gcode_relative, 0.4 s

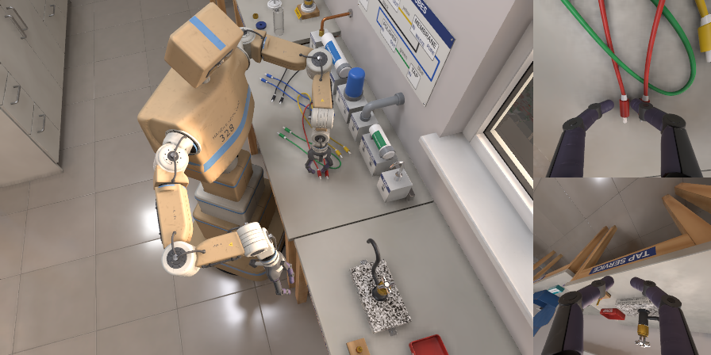R 454 -426 111, 44 -15 -88, -4 98 -19, 23, tips 0 -20 146, 0 20 147. L 399 89 20, 4 -6 -100, 89 45 1, 23, tips 0 20 146, 0 -20 147. Base. Camera 574 -733 1328, -24 47 -85, 93 36 -6

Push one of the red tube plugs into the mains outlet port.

T1 G91 G1 X-0.3 Y0.1 Z0.2 A0.0 B0.0 C0.0 S24.1
T2 G91 G1 X-0.5 Y0.1 Z-7.4 A0.0 B0.0 C0.0 S14.9
T2 M100 (thumb) 0.0 -5.4 -0.2
T2 M100 (index) 0.0 4.2 -0.3
